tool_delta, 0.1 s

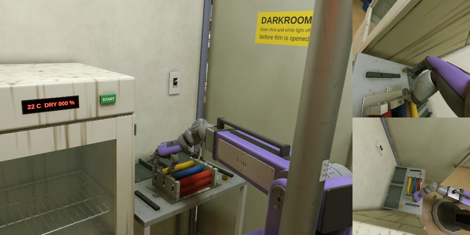R -29 516 1113, -15 95 27, -99 -15 -1, 36, tips 15 22 122, 23 73 123, 6 73 123, -8 31 78, -18 32 70. Base. Camera 652, 1 26 96, 100 -5 0

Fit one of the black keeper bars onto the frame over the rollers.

R525540513499503467501t500500500i500500500m500501500r500499499l500500500
